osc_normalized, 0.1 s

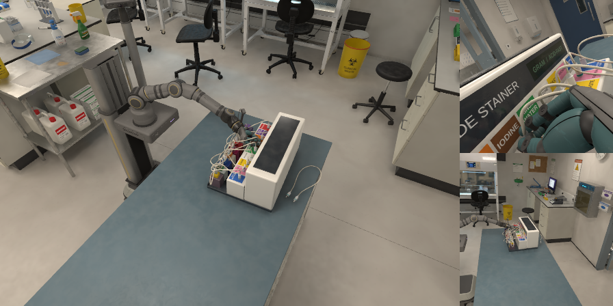R 797 42 1007, 92 25 -30, 26 -96 0, 4, tips 14 29 104, 21 42 105, 4 50 105. Base. Camera 1166 -906 1977, -34 60 -72, 88 48 -1

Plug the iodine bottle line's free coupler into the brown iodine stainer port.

[-0.003, 0.002, -0.016, 0.000, 0.000, 0.000, 1.00, 0.000, 0.000, 0.000, 0.000, 0.000, 0.000, 0.000, 0.000, 0.000, 0.000, 0.000, 0.000]
